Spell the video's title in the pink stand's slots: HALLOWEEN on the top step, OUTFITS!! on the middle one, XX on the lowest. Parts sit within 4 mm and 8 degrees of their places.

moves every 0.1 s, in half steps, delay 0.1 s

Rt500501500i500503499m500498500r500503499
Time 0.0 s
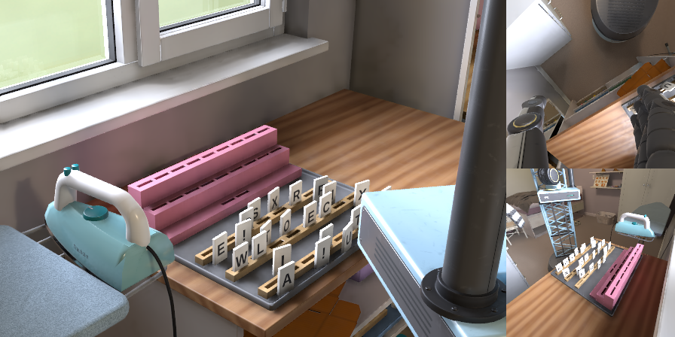C526 R643634585500600500402500480152t500408676i530590678m500590678r470590678e637482505

Rt500493496i500517492r500517492
Rt500509503i500518491m500481506r500518491
Rt500529509i500517490m500481505r500517490
Rt500529510i500516489m500481505r500516489
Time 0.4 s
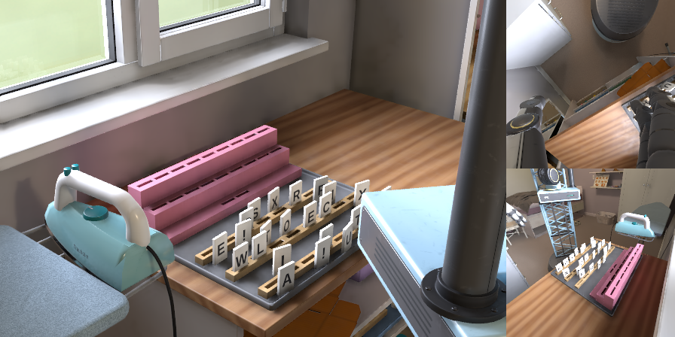C526 R643634585500600500402500480146t500410677i530606671m500580681r470606671e637482505

Rt500529507i500516488m500481503r500516488
Rt500522504i500514489m500481502r500514489
Rm500481501
Rt500512500m500481500
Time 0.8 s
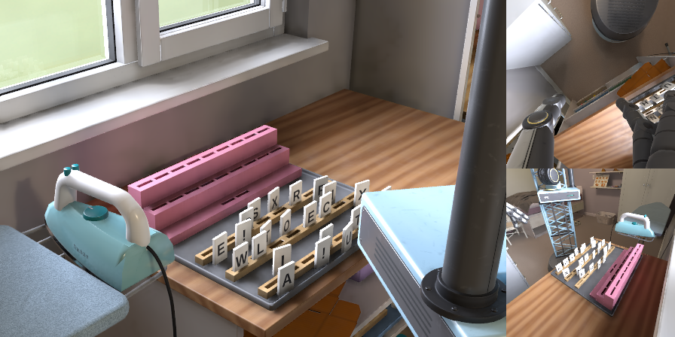C526 R643634585500600500402500480090t500443686i530624657m500556685r470624657e637482505

Rt500510499m500481499
Rt500511499m500484499
Rt500512498m500488498
Rt500512497m500492497
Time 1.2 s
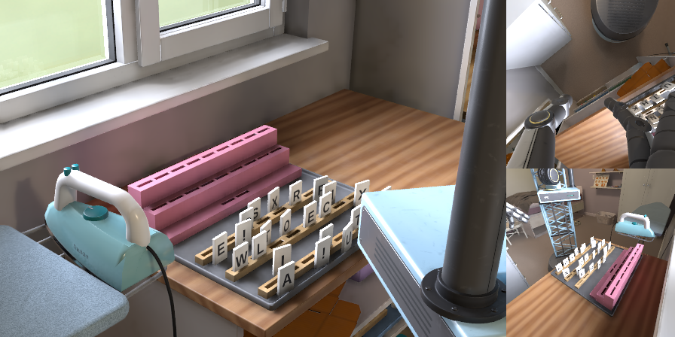C526 R643634585500600500402500480056t500455685i530626655m500534685r470626655e637482505

Ri500501499m500496498r500501499
R490500502501502502500t500508497m500496498
R476498506501504502500t500508497m500496498
R454496510502510504500t500508497m500496498
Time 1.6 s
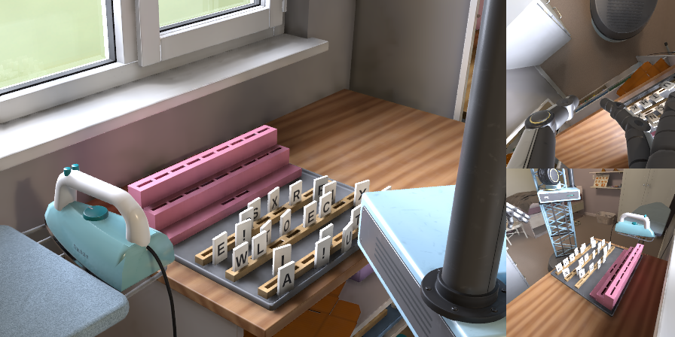C526 R642634585499600501402500481037t500467682i530627655m500527682r470627655e637482505

R433492515502520506500t500508496m500496498
R419490519502528510500t500508496m500496498
R414490518502532510500t500507496m500497498
R418492517503534512500
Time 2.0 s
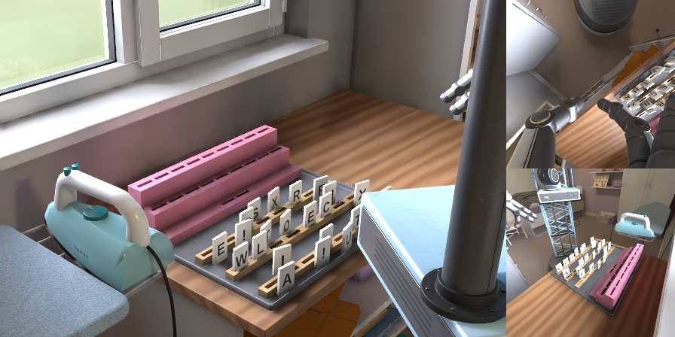C526 R628632588495600502400495496022t500476678i530627655m500522679r470627655e633481506

R420492516503536512500
R424490515503536512500
R426492516503536512500
R426492514503536512500
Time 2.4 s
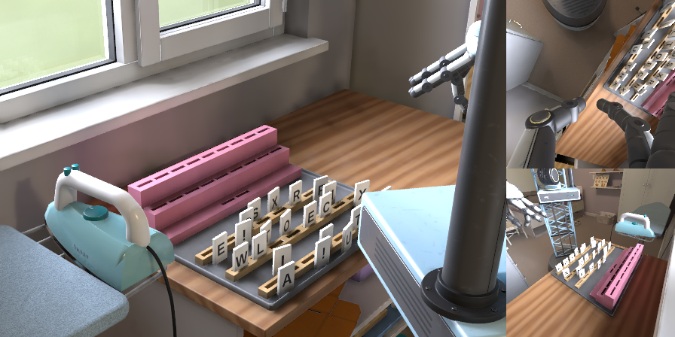C526 R611631592489599506403488521018t500480676i530627655m500521678r470627655e626480507

R426492514503536512500
R422492515503534512500
R418492517503534512500
R412490517503534512500
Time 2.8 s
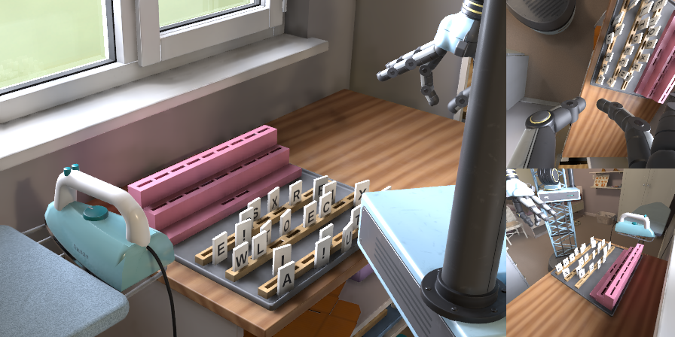C526 R595629595483598512413480545018t500480676i530627655m500521678r470627655e620479507

R406488520503534512500
R408490519502526510500
R420492516502514506500
R438494513
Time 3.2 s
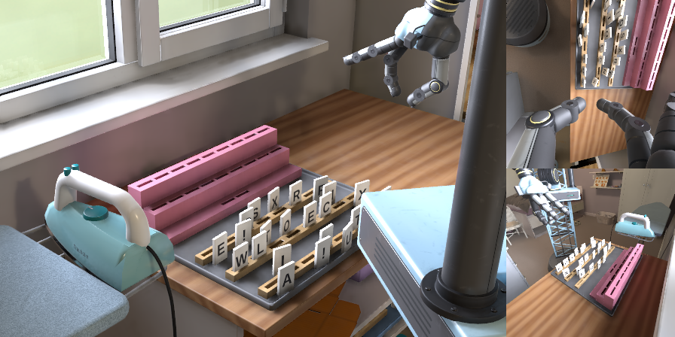C526 R577627599479596517426473562018t500480676i530627655m500521678r470627655e612478509

R456494510
R474496506501500502500
hold
hold
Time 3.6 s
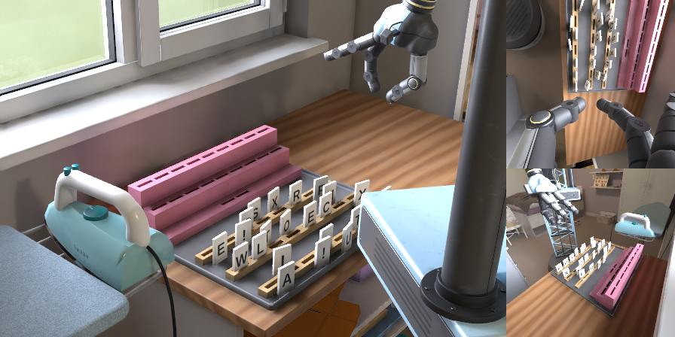C526 R568626601479596518427472562018t500480676i530627655m500521678r470627655e607479510

R502500499500500500500
hold
hold
R500506500e497506499
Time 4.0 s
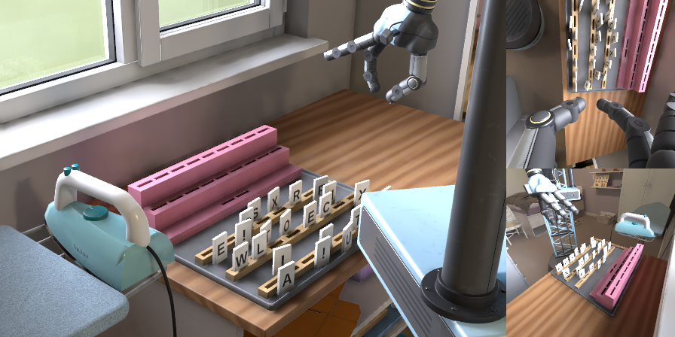C526 R569626601479596518427472562018t500480676i530627655m500521678r470627655e607479510

R500516500e497516499
R499528498e499528498
R500538500e500538500
R500548500e501546502
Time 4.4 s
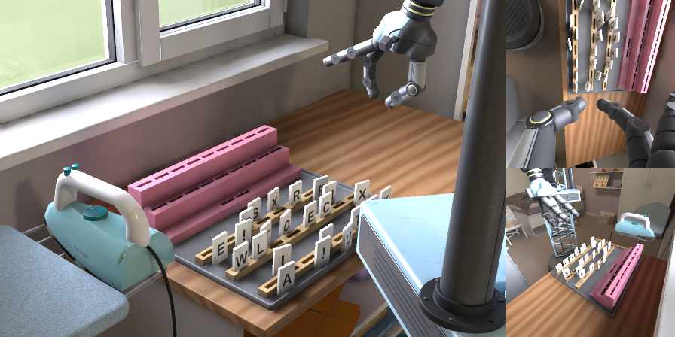C526 R568631601479596518427472562018t500480676i530627655m500521678r470627655e607482510

R500558500e500550506
R500552500e502548504
R502548499e501546502
R502544499e500544500
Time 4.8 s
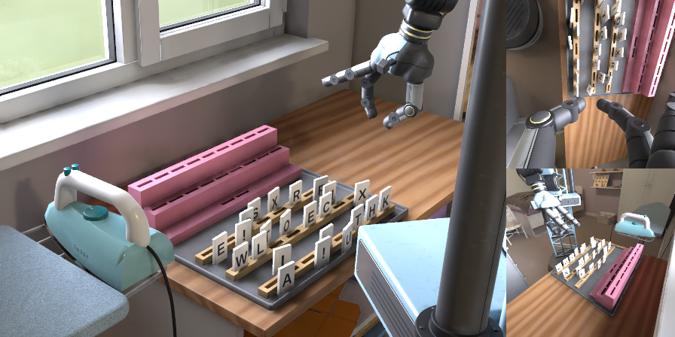C526 R568641601479596518427472562018t500480676i530627655m500521678r470627655e607492511

R500542500e499542498
R500542500e499542498
R499544498e500544500
R500542500e500544500
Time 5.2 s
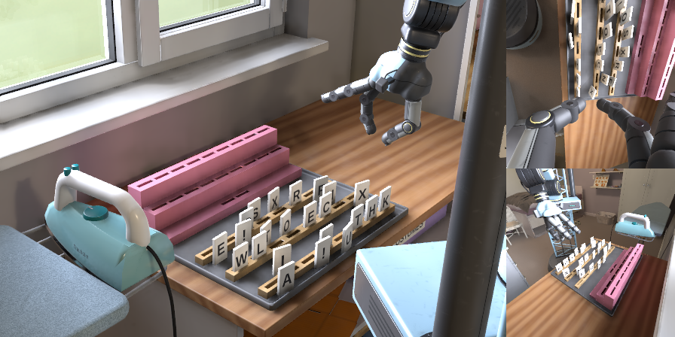C526 R569650601479596518427472562018t500480676i530627655m500521678r470627655e607501511

R500542500e500542500
R500540500e499540498
R500542500e499542498
R500544500e500544500
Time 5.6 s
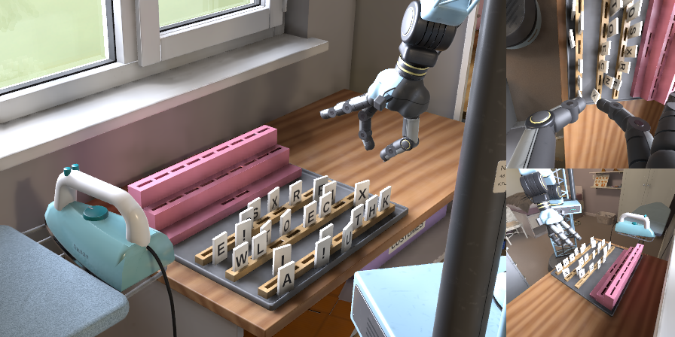C526 R569659601479596518427472562018t500480676i530627655m500521678r470627655e607510511

R500542500e502544499
R500544500e502544499
R500544500e499544498
R500544500e499544498
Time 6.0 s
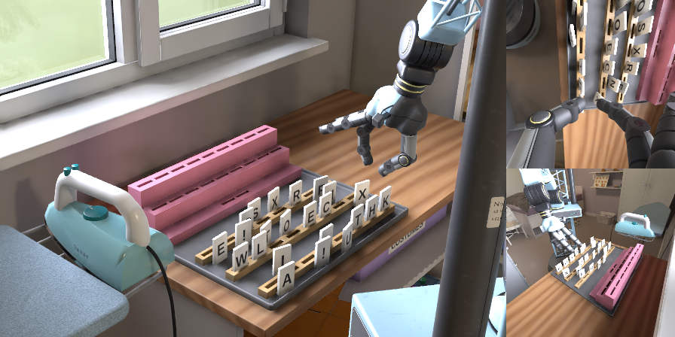C526 R569668601479596518427472562018t500480676i530627655m500521678r470627655e607519511

R500538500e500542496
R502530499e501538491
R500520500e500526494
R500508500
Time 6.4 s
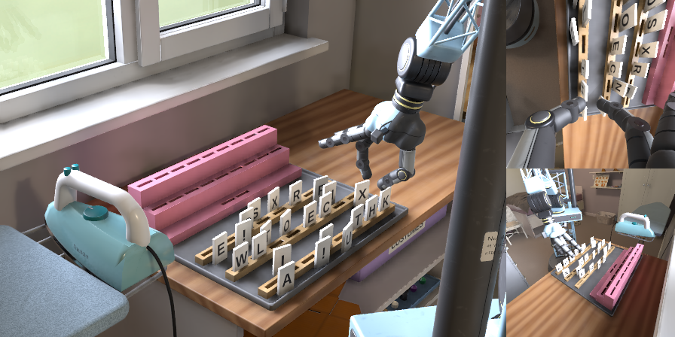C526 R569676601479596518427472562018t500480676i530627655m500521678r470627655e607527510

hold
hold
hold
hold
R500510500
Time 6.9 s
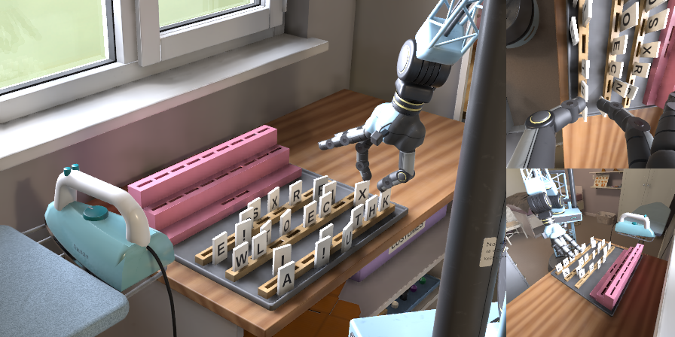C526 R569676601479596518427472562018t500480676i530627655m500521678r470627655e607529510

R500524500
R500538500
R500544500
R500542500
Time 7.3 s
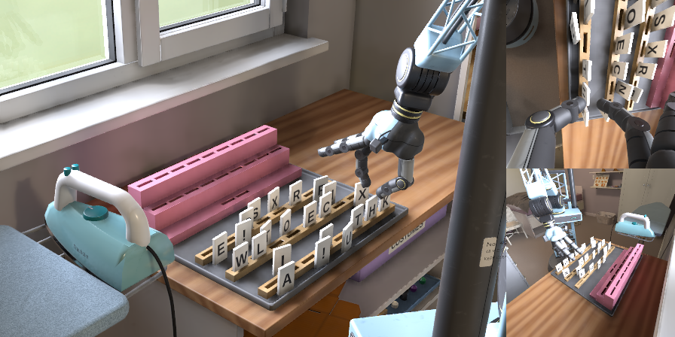C526 R569681601479596518427472562018t500480676i530627655m500521678r470627655e607530513

R500536500
R499526498
R500516500
R500508500
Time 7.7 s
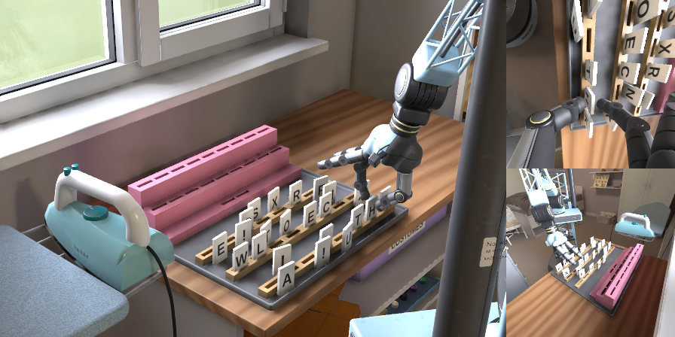C526 R569688601479596518427472562018t500480676i530627655m500521678r470627655e607534518

hold
hold
hold
Rt500512498m500493500
hold
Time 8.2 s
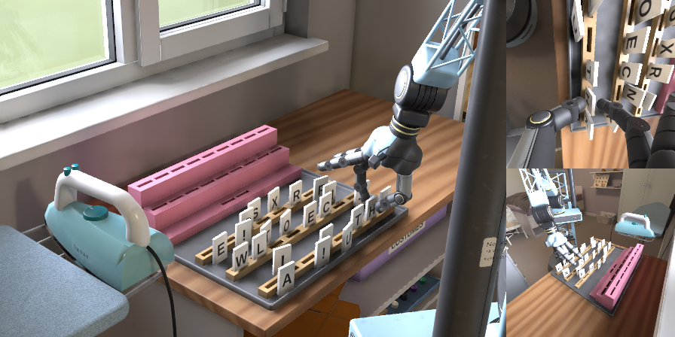C526 R569689601479596518427472562017t500480676i530627655m500520678r470627655e607534518

Rm500492499
Rt500505499m500491498
Rt500506498
Rt500509497
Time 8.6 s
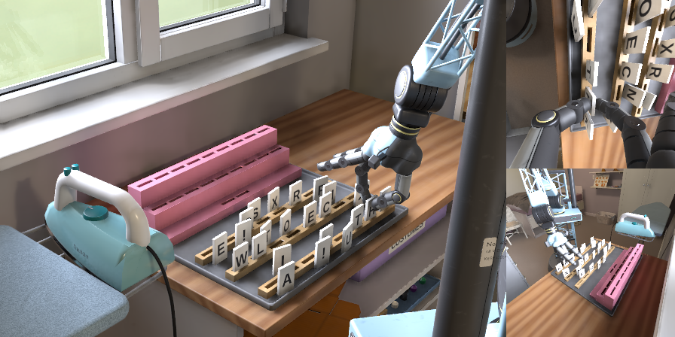C526 R569689601479596518427472562003t500489675i530627655m500515678r470627655e607534518

Rt500511496m500492497
Rt500512496
Rm500491497
hold
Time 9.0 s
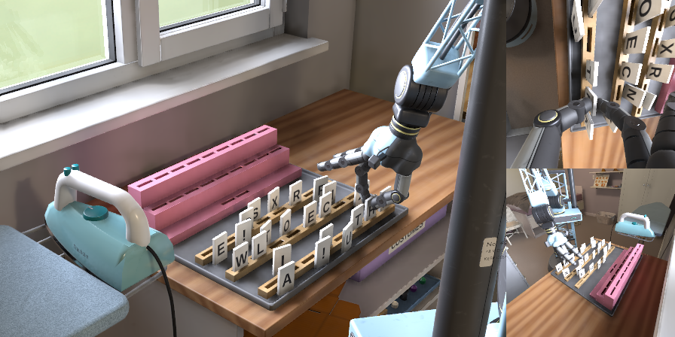C526 R569689601479596518427472562002t500492675i530627655m500517679r470627655e607534518

hold
R498482501501502497500
R494462500
R475442497
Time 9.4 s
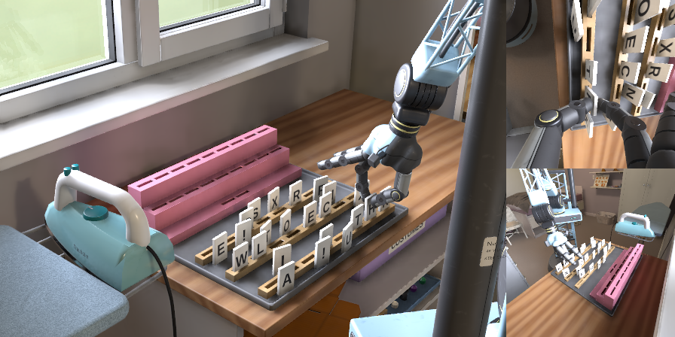C526 R568687601480596518427473563002t500492675i530627655m500517680r470627655e606534517

R456436494
R425444492
R402454489501500502500
R393466488502500506500
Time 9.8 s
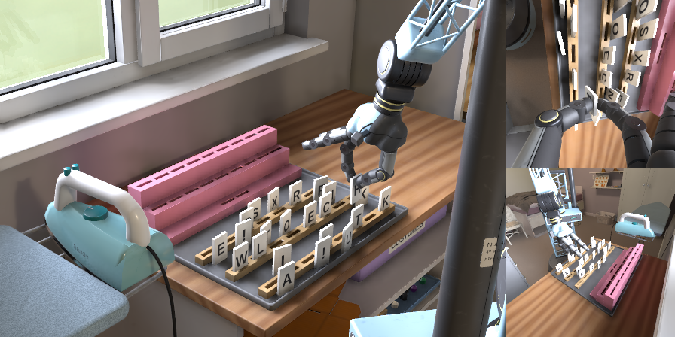C526 R557675600480596518427473563002t500492675i530627655m500517680r470627655e601528510

R393470488503500507500
R391472489504500509500
R389474488504500509500
R391478487505498511500
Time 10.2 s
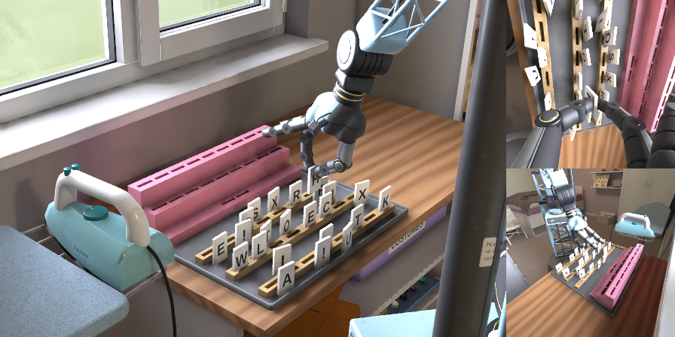C526 R535669598475595521429468562002t500492675i530627655m500517680r470627655e592527507

R389480488505498511500
R390480490505500511500
R388482491505500511500
R390484490505500511500
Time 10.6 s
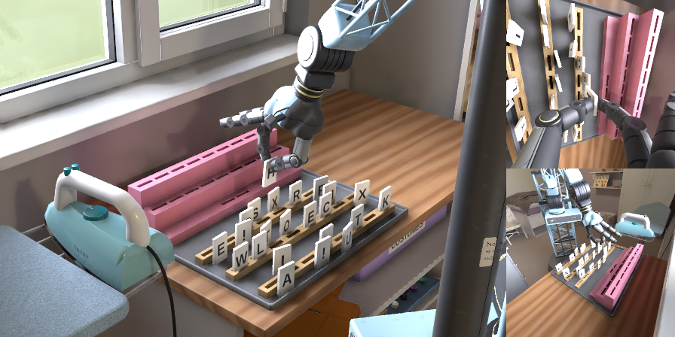C526 R512664595469592523431461561002t500492675i530627655m500517680r470627655e585527506

R388486491505500511500
R387488489505500511500
R388488491506500510500
R388490492506500508500
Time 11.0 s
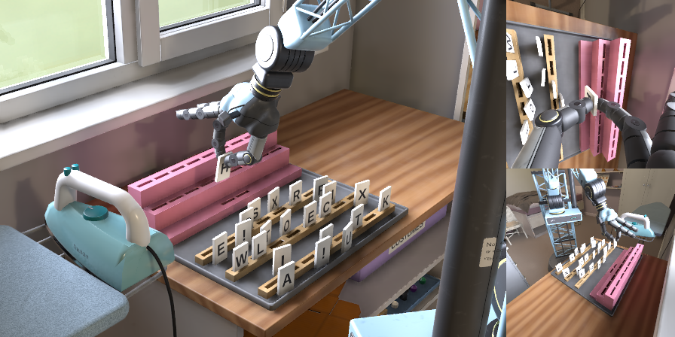C526 R488662593462589526434454560002t500492675i530627655m500517680r470627655e576529507

R389492494503498507500
R390496496502498506500
R398498499
R410502498
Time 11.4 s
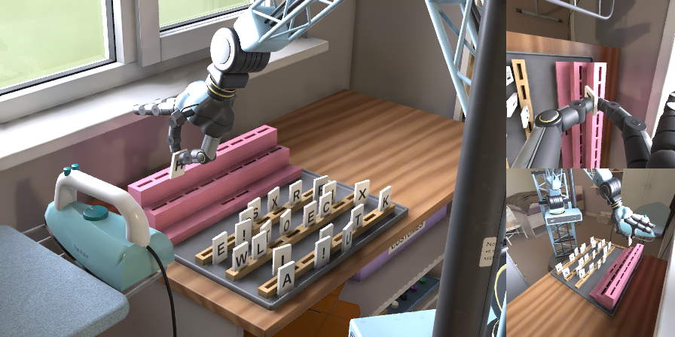C526 R466660593459587527436451559002t500492675i530627655m500517680r470627655e564533508

R430506503
R455510506
R476510506
R491508504
